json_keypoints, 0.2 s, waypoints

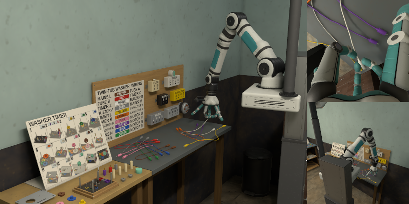R 449 -177 69, 1 7 -100, -26 -96 -7, 19, tips 0 -17 133, 111 -36 130, 11 14 133, -11 14 133, -112 -36 130. Base. Camera -255 2130 721, 42 -88 -22, -90 -43 0
{"arm": {"points": [447.6, -185.7, 189.2, 454.1, -158.6, 70.8, 443.9, -196.3, 68.1], "thumb": [0.0, -17.1, 133.0], "index": [111.5, -36.3, 130.5], "middle": [10.8, 14.2, 132.8], "ring": [-10.8, 14.1, 132.7], "little": [-111.6, -36.4, 130.3]}, "base": [0.0, 0.0, 0.000]}

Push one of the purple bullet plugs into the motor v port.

{"arm": {"points": [442.1, -189.6, 159.6, 447.5, -169.8, 40.8, 441.1, -193.1, 39.1], "thumb": [0.0, -17.4, 132.8], "index": [113.3, -36.9, 129.2], "middle": [-7.1, 13.2, 123.8], "ring": [5.6, 11.1, 123.9], "little": [-113.1, -36.8, 128.6]}}
